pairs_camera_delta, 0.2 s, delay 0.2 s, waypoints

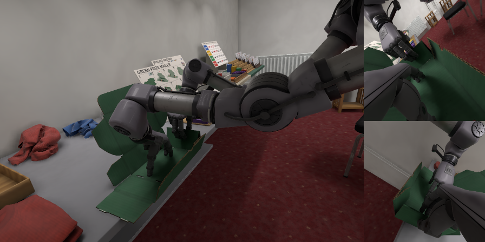R 13 49 760, 12 92 36, -59 36 -72, 15, tips 15 33 123, 22 62 124, 5 65 125, -12 41 59, -27 39 53. L -73 135 667, 1 91 42, -43 38 -82, 96, tips 16 10 123, 26 -106 124, 5 -106 125, -11 -40 66, -27 -38 59. Base. Camera 1150, -11 -93 -36

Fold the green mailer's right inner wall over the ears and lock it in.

R: position x=+5 y=+4 z=+4 rotation rx=+1.4 ry=+0.5 rz=-0.9 grip=-15 thumb thumb_x=+0 thumb_y=+2 thumb_z=-1 index index_x=+0 index_y=+0 index_z=+0 middle middle_x=+0 middle_y=-3 middle_z=-1 ring ring_x=+0 ring_y=+1 ring_z=-1 little little_x=+0 little_y=+0 little_z=-1 | L: position x=+6 y=+12 z=+1 rotation rx=-0.6 ry=+0.3 rz=-0.6 grip=-10 thumb thumb_x=+0 thumb_y=-2 thumb_z=+1 index index_x=+0 index_y=+0 index_z=+0 middle middle_x=+0 middle_y=+5 middle_z=+2 ring ring_x=+0 ring_y=+0 ring_z=+0 little little_x=+0 little_y=+0 little_z=+1 | base forward=+0 left=+0 turn_left=+0.0
